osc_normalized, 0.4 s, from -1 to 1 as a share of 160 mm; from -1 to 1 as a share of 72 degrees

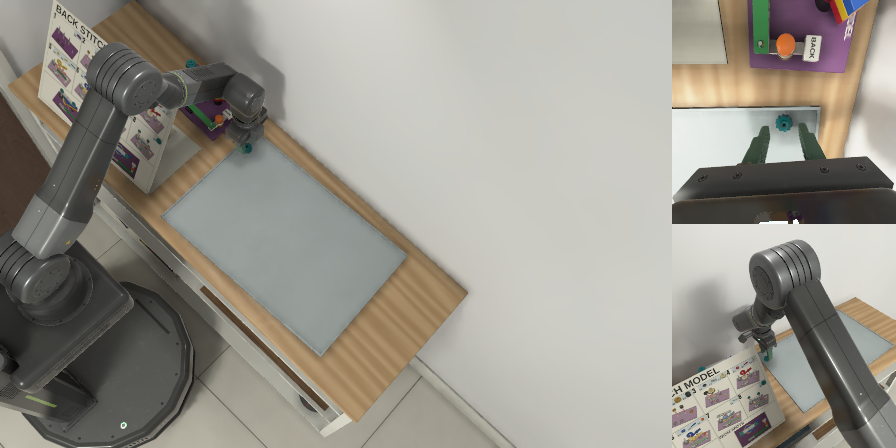R 654 -10 896, 0 0 -100, 99 12 0, 41. Base. Camera 96 -619 2376, 35 18 -92, 67 -73 11

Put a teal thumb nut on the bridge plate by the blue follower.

[0.000, 0.007, -0.020, 0.000, 0.000, 0.004, 0.26, 0.000, 0.000, 0.000]
